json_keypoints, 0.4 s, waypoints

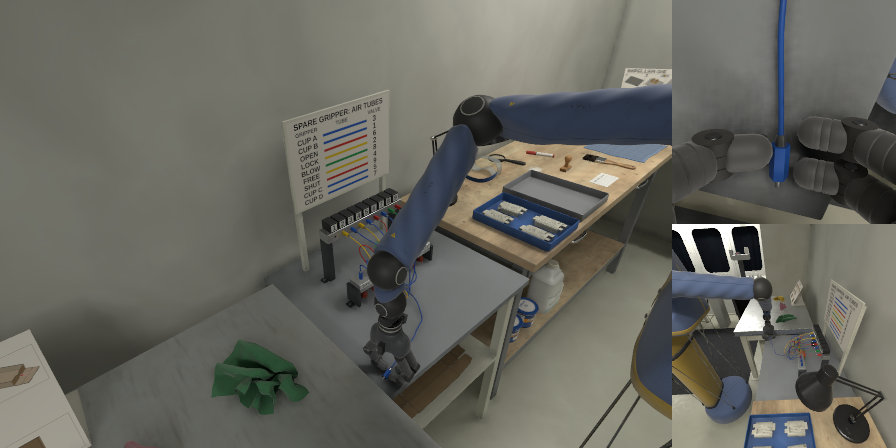R 611 152 6, 0 0 -100, -99 -14 0, 15, tips 0 -19 158, 15 18 160, -15 18 160. Base. Camera 175 684 941, 63 -55 -54, -69 -72 -7
{"arm": {"points": [611.1, 152.6, 126.1, 628.4, 154.5, 6.1, 594.1, 149.6, 6.0], "thumb": [0.0, -19.3, 158.4], "index": [15.2, 17.9, 159.8], "middle": [-15.2, 17.7, 160.0]}, "base": [0.0, 0.0, 0.000]}

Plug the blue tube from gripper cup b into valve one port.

{"arm": {"points": [610.8, 153.0, 126.2, 621.8, 154.0, 6.2, 600.2, 150.9, 6.2], "thumb": [0.0, -12.5, 158.4], "index": [15.2, 10.3, 159.9], "middle": [-15.2, 10.1, 160.1]}, "base": [0.1, 0.0, 0.000]}
